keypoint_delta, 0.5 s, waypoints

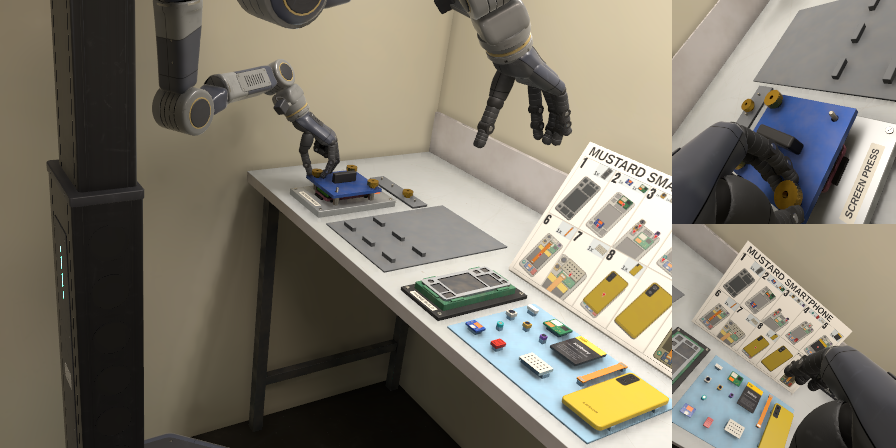R 279 298 991, 0 100 0, 86 0 52, 96, tips 15 -12 123, 21 106 124, 4 106 125, -13 107 122, -28 104 102. L 18 621 1628, 0 100 0, -100 0 5, 16, tips 15 -32 124, 24 -63 125, 6 -63 125, -10 -43 56, -22 -42 51. Base. Camera 679, 4 42 91, 99 -10 0

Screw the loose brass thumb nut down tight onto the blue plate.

R500500500501500500501500500t500500500 L502500501526500519471500483t502468486i498516494m499516493r500501500l500500500 B500500500
